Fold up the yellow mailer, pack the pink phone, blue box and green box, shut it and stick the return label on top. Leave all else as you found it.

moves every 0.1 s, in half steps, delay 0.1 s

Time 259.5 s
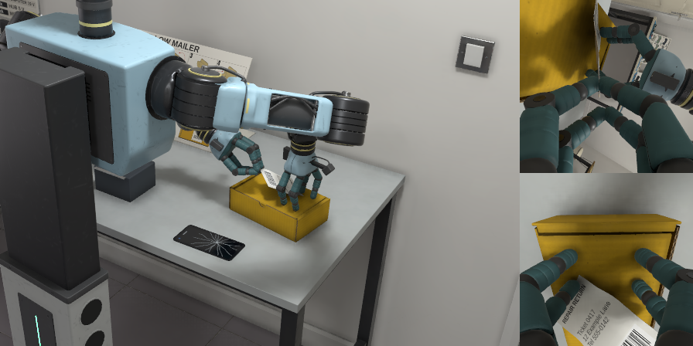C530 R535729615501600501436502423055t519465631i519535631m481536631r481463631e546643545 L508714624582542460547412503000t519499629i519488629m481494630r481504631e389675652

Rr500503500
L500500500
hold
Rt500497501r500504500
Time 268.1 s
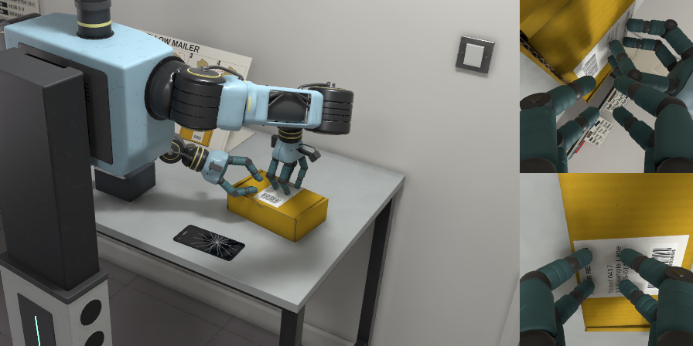C530 R528729630501600502436502423025t518479631i519521631m481521631r481479631e541645560 L506722618592539498536418544015t519515631i519484631m481485631r481515631e380698610

hold
L502502501
L504502502
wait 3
R498496499 L467496503
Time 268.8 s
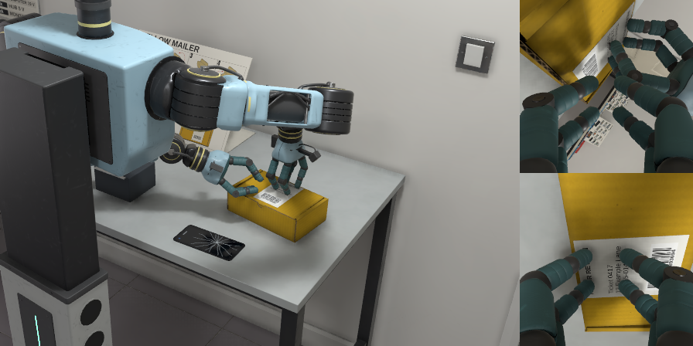C530 R528729630501600502436502423025t518479631i519521631m481521631r481479631e541645560 L507722618592539498536418544014t519515631i519485631m481485631r481515631e380698610

R495482497 L432490505e434496483
R481478485t500495501 L404484511
R464482474t500499500r500500499 L394476512500500500500
R465498472t501504499r500503499 L392472516
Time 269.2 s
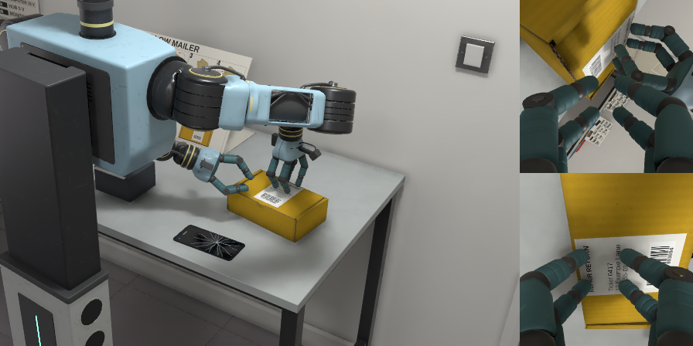C530 R526727629500600501436501423030t518474632i519521631m481521631r481475633e542643558 L496721619592539498536418545014t519515631i519485631m481485631r481515631e368696608

R477514483 L395468519
R492524494r500503499 L399468524
R498526499t500502499 L403470526
R500518500 L414472522
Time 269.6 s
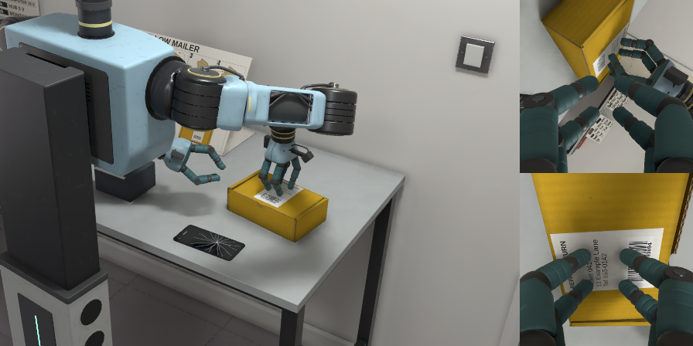C530 R523729626500600500436500423026t519478631i519521631m481521631r481478631e542644558 L479715623592539498536418545014t519515631i519485631m481485631r481515631e351689612

R499510497 L430478517
R497496496 L456484511
R497480494
R484478478t500500501r500500501
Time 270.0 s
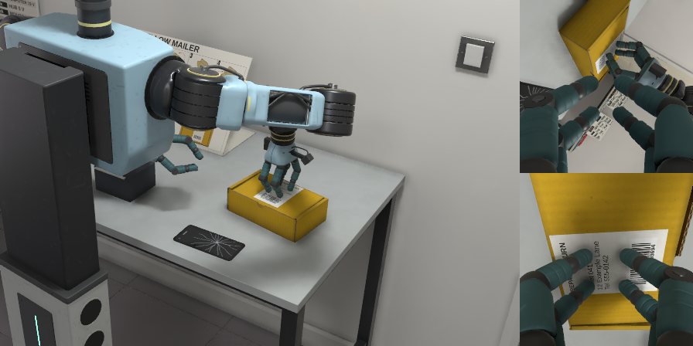C530 R523729626500600501436501423026t519479631i519521631m481521631r481479631e542644557 L468712626592539498536418545014t519515631i519485631m481485631r481515631e342683616

R474482464
R472500463
R483512477
R493522492
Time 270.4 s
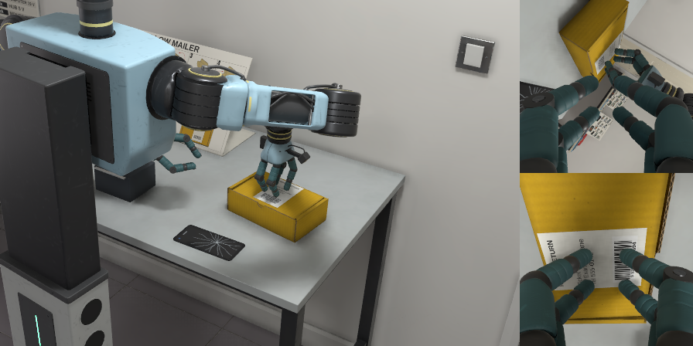C530 R519727621500600501436501423026t519479631i519521631m481521631r481479631e543644554 L468712626592539498536418545014t519515631i519485631m481485631r481515631e342683616

R498524499
R498518499
R497508496
R497492496t500499500r500499500
